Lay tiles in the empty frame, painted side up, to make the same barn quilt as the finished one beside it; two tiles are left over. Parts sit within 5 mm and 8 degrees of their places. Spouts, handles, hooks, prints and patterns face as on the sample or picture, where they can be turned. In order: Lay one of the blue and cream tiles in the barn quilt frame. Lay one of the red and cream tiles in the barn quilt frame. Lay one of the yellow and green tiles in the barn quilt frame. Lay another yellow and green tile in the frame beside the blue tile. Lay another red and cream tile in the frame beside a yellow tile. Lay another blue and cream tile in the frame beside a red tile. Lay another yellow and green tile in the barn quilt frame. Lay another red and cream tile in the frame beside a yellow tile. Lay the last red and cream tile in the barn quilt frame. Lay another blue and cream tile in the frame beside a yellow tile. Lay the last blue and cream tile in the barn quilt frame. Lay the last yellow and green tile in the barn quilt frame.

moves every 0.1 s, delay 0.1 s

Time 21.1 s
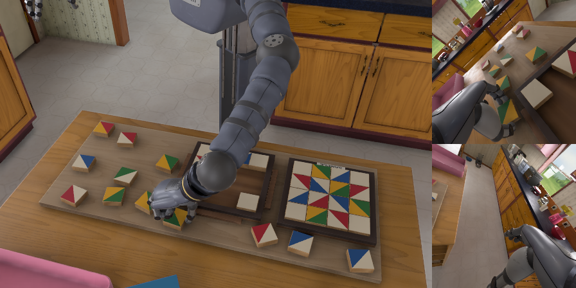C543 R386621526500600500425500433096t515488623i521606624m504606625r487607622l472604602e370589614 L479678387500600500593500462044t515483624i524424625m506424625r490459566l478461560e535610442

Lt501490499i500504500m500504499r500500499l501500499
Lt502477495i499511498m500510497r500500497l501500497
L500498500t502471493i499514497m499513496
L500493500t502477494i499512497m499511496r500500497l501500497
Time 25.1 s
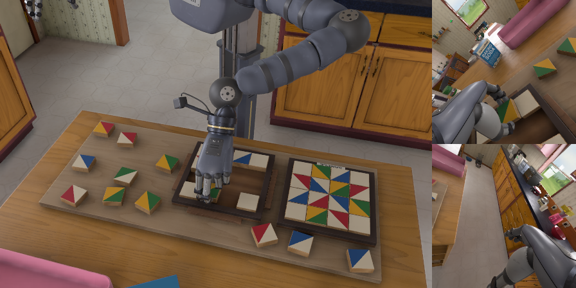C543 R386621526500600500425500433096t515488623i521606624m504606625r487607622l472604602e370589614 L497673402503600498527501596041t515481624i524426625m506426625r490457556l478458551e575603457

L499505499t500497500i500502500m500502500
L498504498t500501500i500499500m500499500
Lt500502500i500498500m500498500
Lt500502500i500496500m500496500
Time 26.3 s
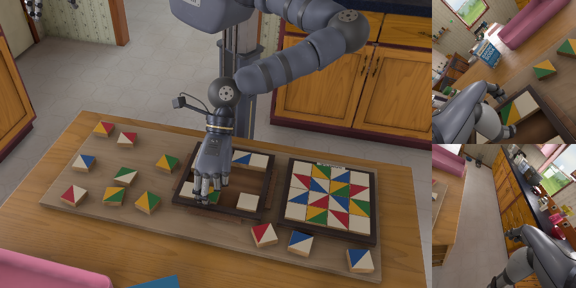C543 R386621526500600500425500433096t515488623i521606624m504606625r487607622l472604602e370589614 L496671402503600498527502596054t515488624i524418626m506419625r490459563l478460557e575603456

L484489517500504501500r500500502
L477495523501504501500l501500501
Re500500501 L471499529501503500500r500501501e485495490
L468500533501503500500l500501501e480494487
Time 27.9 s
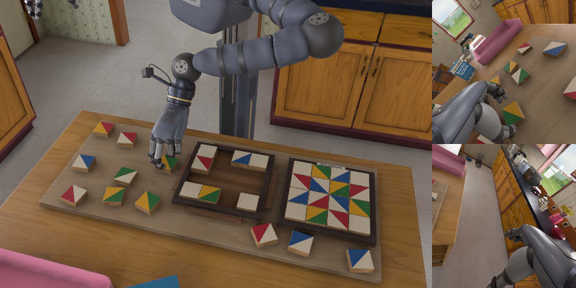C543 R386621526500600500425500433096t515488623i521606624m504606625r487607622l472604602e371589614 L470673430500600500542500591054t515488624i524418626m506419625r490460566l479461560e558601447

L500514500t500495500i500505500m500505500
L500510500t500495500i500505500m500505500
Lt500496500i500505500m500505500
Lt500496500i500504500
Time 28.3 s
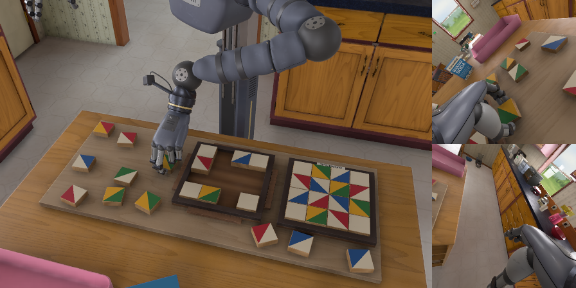C543 R386621526500600500425500433096t515488623i521606624m504606625r487607622l472604602e371589614 L470678430500600500542500591044t515483624i524424626m506424625r490460566l479461560e557602447

Lt501489498i500505499m500505499r500500499l500500499
Lt502477495i499510498m500509497r500500497l500500497
Lt502475493i499511497m500511496l501500497
L500494500t501480495i499510498m500510497r500500497
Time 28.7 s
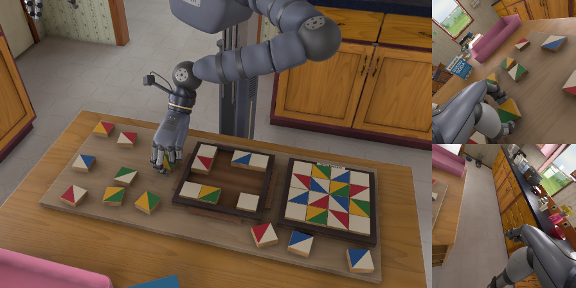C543 R386621526500600500425500433096t515488623i521606624m504606625r487607622l472604602e371589614 L470678430500600500542500591040t515480624i524426625m506426625r490460564l479461558e557602446

L501488500t501481496i499511498m500511497r500500497l501499497
L503482501500499500500t501483497i499510499m499510498
L507479501500498500500t501484497i499509499m499509498r500500497l500500498
L516480502500497500500t501485497i499508499m500508498r500500497l500500498
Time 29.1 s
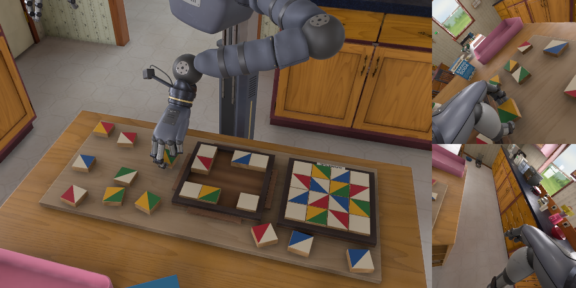C543 R386621526500600500425500433096t515488623i521606624m504606625r487607622l472604602e371589614 L471672430500600500541500591040t515481624i524426626m506426625r490460561l479460554e559601447

L526483503500496500500t501487498i499506499m500506498l500500498
L537491506500495500500t501488498r500499498l500499498
L545497506500496500500t501490499i500505499m500505499
L547500506500496500500l500499499
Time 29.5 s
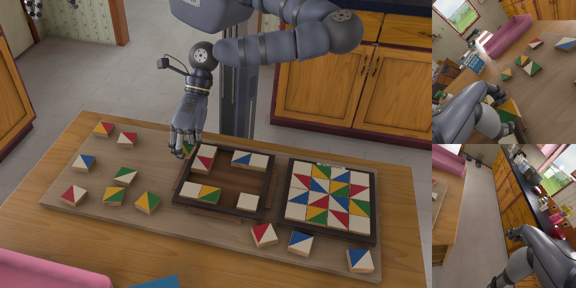C543 R386621526500600500426500433096t515488623i521606624m504606625r487607622l472604602e371589614 L484667432500600500535500594041t515482624i524426626m506426625r491460558l479460552e571602453

L544502506500496500500r499499499l500499499
L536506506500496500500e531509532
L528509505500496500500r500499499
L518509502500496500500
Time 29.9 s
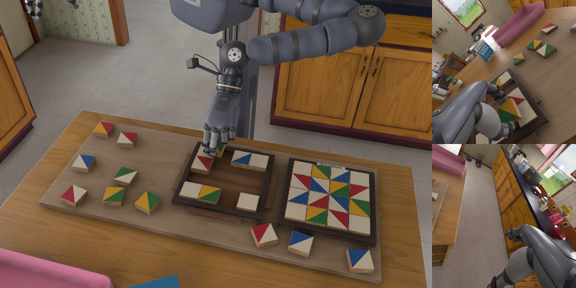C543 R386621526500600500425500433096t515488623i521606624m504606625r487607622l472604602e371589614 L502668435499600500529501596041t515482625i524426625m507426625r490459557l478459551e588605468

L511508501
L505504501500499499500t501490499r499498499
hold
Li499504500
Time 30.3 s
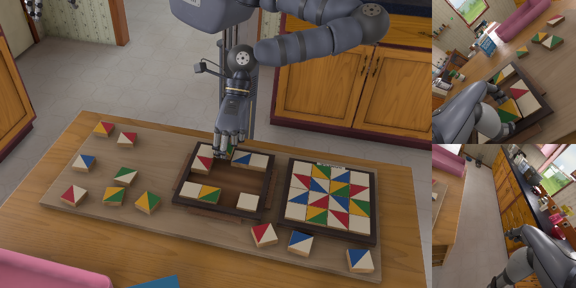C543 R386621526500600500425500433096t515488623i521606624m504606625r487607622l472604602e370589614 L507671435500600499526500597041t515482625i524426625m507426625r490457556l478459551e592606473

Lm500504499
Lt501491499
L499501499500500498500t500492499r500500501l500500501
L499503498499500496500t500493499i500503499m500504499
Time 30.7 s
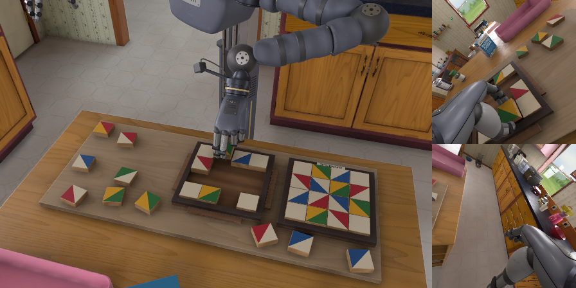C543 R386621526500600500425500433096t515488623i521606624m504606625r487607622l472604602e371589614 L507671435501600499526500597041t515482625i524426626m507426625r490457556l478459551e592606473

L499505499t500494499m500503499r500501502l501500502
L500506500r500501502l501501502
L500506500t501492499
L500506500
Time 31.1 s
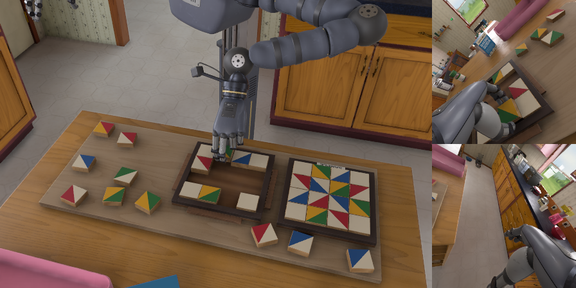C543 R386621526500600500425500433096t515488623i521606624m504606625r487607622l472604602e371589614 L506673435504600499526500597042t515482625i524426625m507426625r490458558l478459553e590606470

L501505501t500498500i500501500m500501500r500500499l500499499
L501503502t500501500i500499500m500499500
L500501502t500502500i500498500m500498500
Lt500503500i500497500m500497500
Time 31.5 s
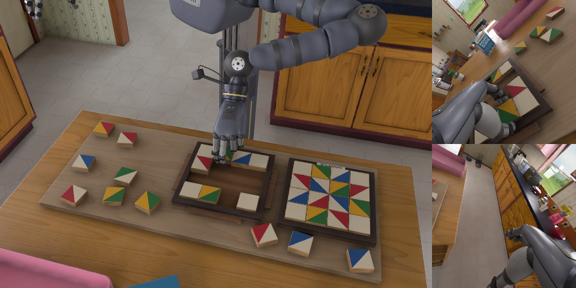C543 R386621526500600500425500433096t515488623i521606624m504606625r487607622l472604602e371589614 L507675435504600499526500597044t515483625i524425626m507425625r490458558l478458552e589606470

Lt500505500i500496500m500496500
Li500495500m500495500r500500503l501502503
Lt500502500r500500504l500501503
L500498500r500501503l501502505
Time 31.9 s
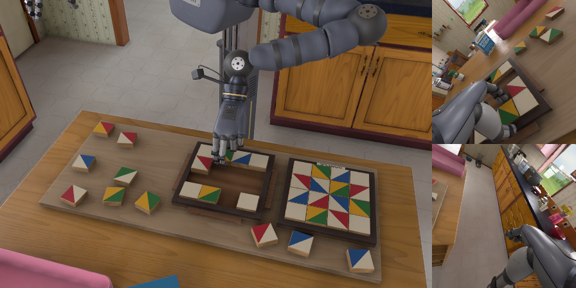C543 R386621526500600500425500433096t515488623i521606624m504606625r487607622l472604602e371589614 L507675435504600499526500597054t515488625i524420626m507420626r490458559l478460554e589605470

L500491500r500500502l501501504
L497486501500499500500r500500502
L491484503500498500500r500500502l500500502
L482486506501497500500r500500502
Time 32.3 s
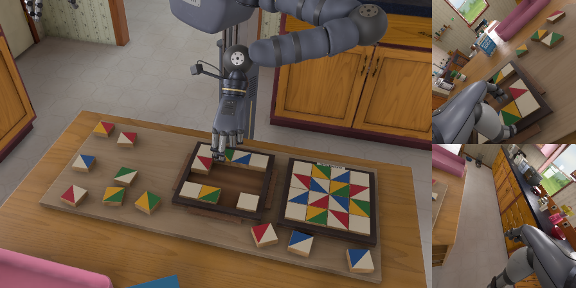C543 R386621526500600500425500433096t515488623i521606624m504606625r487607622l472604602e371589614 L506671435504600499525500597055t515488625i524419625m507419625r490459563l479461558e590606470

L470492508501497500500r500500502
L459497510500497501500
L451499512500497501500r500501501
L448500514500497500500r500501501e434486461
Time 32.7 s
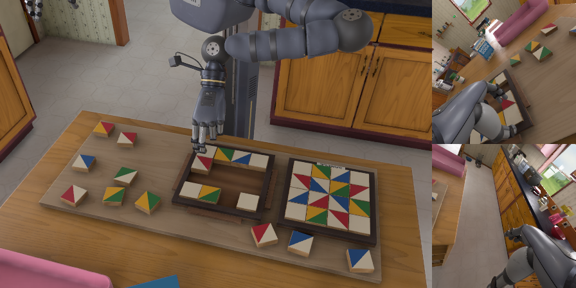C543 R386621526500600500425500433096t515488623i521606624m504606625r487607622l472604602e371589614 L491668439503600499520500598055t515488625i524419625m507419625r490459565l478461559e577603458

L447500515500497500500
L446499514500496501500
L446500515501497501500
L448500515500497501500
